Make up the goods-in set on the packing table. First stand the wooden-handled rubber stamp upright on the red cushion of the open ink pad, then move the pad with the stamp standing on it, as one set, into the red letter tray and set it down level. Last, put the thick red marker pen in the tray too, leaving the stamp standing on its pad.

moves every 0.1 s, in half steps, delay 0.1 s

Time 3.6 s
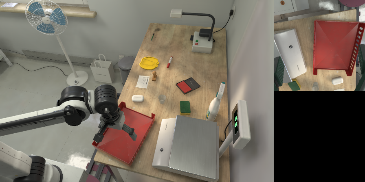C551 R475684336500600500404500527126e348627314

hold
B502500500
B506500500
B513500500
B520500500
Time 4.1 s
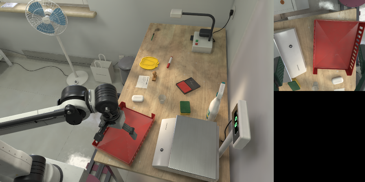C551 R475684339500600500404500527126e349627317

B527500500
B533500500
B539500501
B545500501
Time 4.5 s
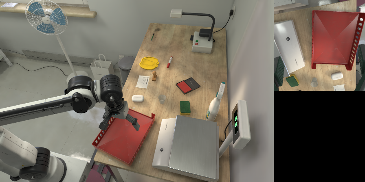C551 R479684352500600500404500526126e353627330

B550500500
B555500500
B559500501
B562500501
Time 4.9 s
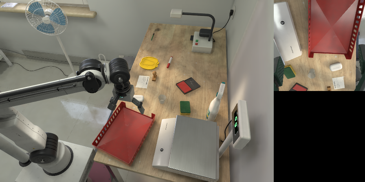C551 R485684375500600500404500526126e359627353

B565500500
B568500500
B571500501
B573500501
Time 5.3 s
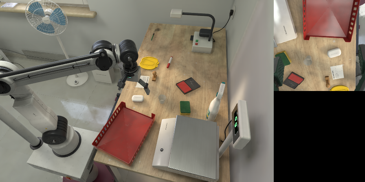C551 R492684399500600500403500526126e364627373

B574500501
B574500500
B573500500
B572500501
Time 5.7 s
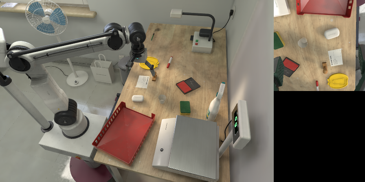C551 R501684434500600500403500526126e375627411

B570500501
B568500501
B566499500
B563499500
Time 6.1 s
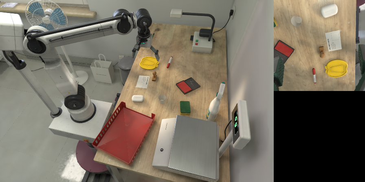C551 R509684463500600500403500526126e383627440

B559500500
B554500501
B550500501
B545500500
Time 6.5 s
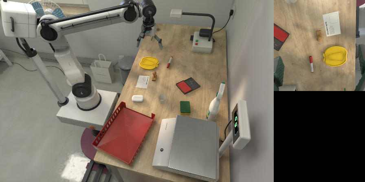C551 R515684486500600500403500526126e389627463

B539500500
B532500500
B526499500
B520499500
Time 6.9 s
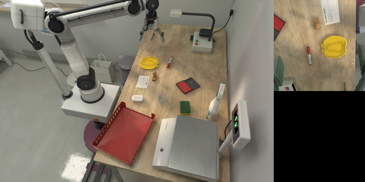C551 R519684500500600500403500526126e393627477

B514500501
B507501501
hold
hold
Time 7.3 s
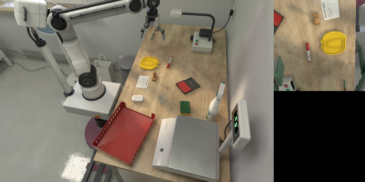C551 R519684504500600500403500525126e394627481

hold
hold
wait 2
R500498500
R500490500e500490500
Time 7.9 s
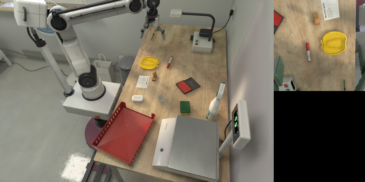C551 R520684504500600500403500526126e394627481

R500474500e500474500
R500454500e500458500
R500440500e500448500
R500436500e500446500
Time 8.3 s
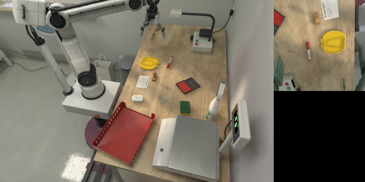C551 R520677504500600500403500526126e394622481

R500440500e500446500
R500446500e500446500
R500448500e500446500
R500454500e500446500
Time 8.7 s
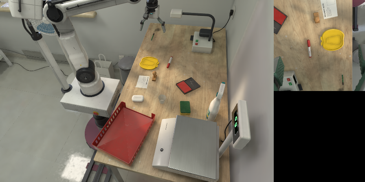C551 R520668504500600500403500526126e394613481

R500468500e500456500
hold
hold
hold
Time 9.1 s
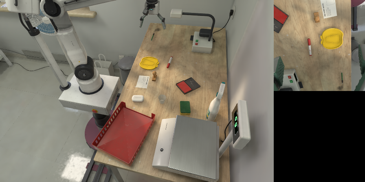C551 R520664504500600500403500526126e394607481

hold
R500508498500506500500
R499520496500512500492
R497540492500522500500
R495556489500532500486
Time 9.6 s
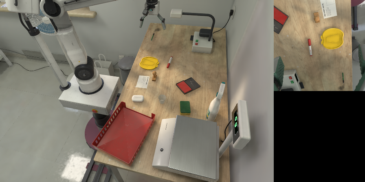C551 R520666504500600500404500529123e393607481

R495568489500540500500
R496572487500544500494
R496574487500546500500
R494572487500548500493
